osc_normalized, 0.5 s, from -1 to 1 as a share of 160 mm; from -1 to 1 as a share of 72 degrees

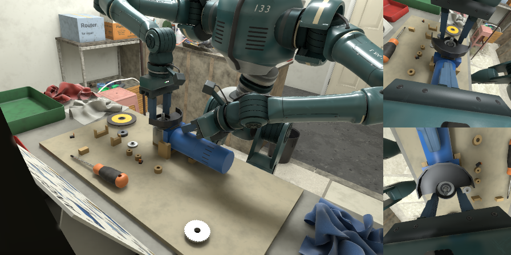R 387 -74 108, 0 0 -100, 100 1 0, 44. L 386 28 104, 1 -85 -53, -100 -1 0, 0. Base. Camera 875 405 438, -71 -52 -47, -62 78 7

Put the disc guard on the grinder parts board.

[0.000, 0.002, 0.076, 0.000, 0.000, 0.000, 0.38, 0.000, 0.000, 0.000, 0.000, 0.000, 0.000, 1.00, 0.000, 0.000, 0.000]
